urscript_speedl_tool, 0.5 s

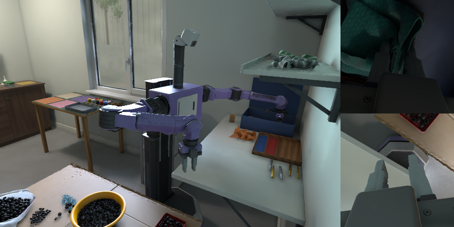R 95 540 801, 0 100 0, -96 0 -27, 33. L 868 607 1489, 20 98 7, -52 17 -84, 24. Base. Camera 651, 1 33 94, 100 -2 0

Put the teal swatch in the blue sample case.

speedl(in_tool([0.000, 0.000, 0.000, 0.00, 0.00, 0.00]), a=5) # right
rq_move(166) # right
speedl(in_tool([0.003, 0.043, -0.034, -0.22, 0.04, -0.04]), a=5) # left
rq_move(183) # left
set_base([0.000, 0.000, 0.000])
